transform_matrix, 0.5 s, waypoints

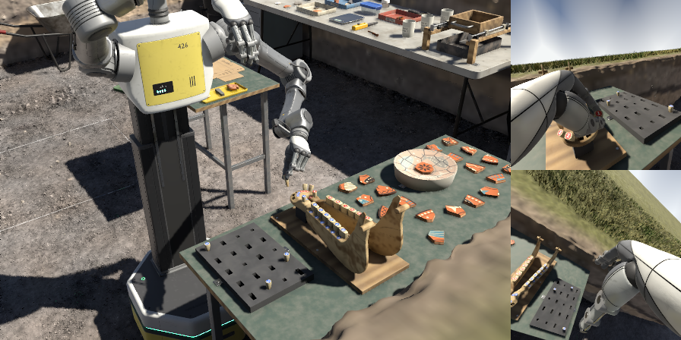R 529 56 604, 0 0 -100, 100 0 0, 104, tips 9 -10 133, 25 112 135, 7 113 135, -11 113 131. L 456 230 130, 29 -61 -74, -90 9 -43, 1, tips 17 -38 134, 18 -62 135, 7 -48 68, -11 -47 60. Base. Camera 1727 -537 1055, -76 39 -52, 48 88 -5
right matrix: 0.000 1.000 -0.002 0.529 1.000 0.000 -0.001 0.056 -0.001 -0.002 -1.000 0.604; gripper: 0.104; thumb: 0.009 -0.010 0.133; index: 0.025 0.112 0.135; middle: 0.007 0.113 0.135; ring: -0.011 0.113 0.131
left matrix: -0.329 -0.900 0.285 0.456 -0.786 0.094 -0.612 0.230 0.524 -0.425 -0.738 0.130; gripper: 0.001; thumb: 0.017 -0.038 0.134; index: 0.018 -0.062 0.135; middle: 0.007 -0.048 0.068; ring: -0.011 -0.047 0.060
base: 0.000 0.000 0.000

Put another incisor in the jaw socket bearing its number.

right matrix: 0.000 1.000 -0.002 0.529 1.000 0.000 -0.002 0.056 -0.002 -0.002 -1.000 0.604
left matrix: -0.398 -0.859 0.322 0.459 -0.770 0.122 -0.627 0.270 0.499 -0.497 -0.710 0.110; gripper: 0.000; thumb: 0.017 -0.053 0.128; index: 0.020 -0.047 0.129
